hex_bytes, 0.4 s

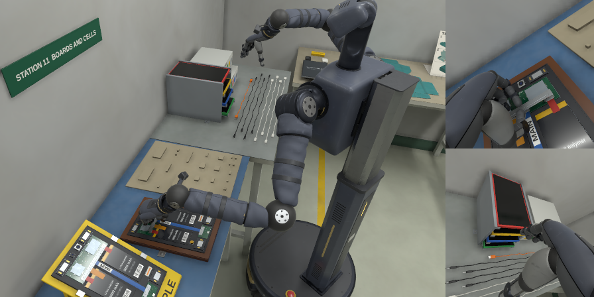R 156 579 1401, 0 100 0, -67 0 74, 96, tips 15 -12 123, 21 106 124, 4 106 125, -13 107 122, -28 104 102. L -196 927 784, 2 99 14, 97 2 -24, 0, tips 18 -34 106, 19 -55 108, 7 -44 64, -10 -43 58, -22 -41 52. Base. Camera 957, 3 61 79, 100 -5 0

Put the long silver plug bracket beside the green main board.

8008008008008008000008008008008008008008008008008008008008008008007FA80D87C7DA803852FFF800800800800800800800800800800800800800800800800800800
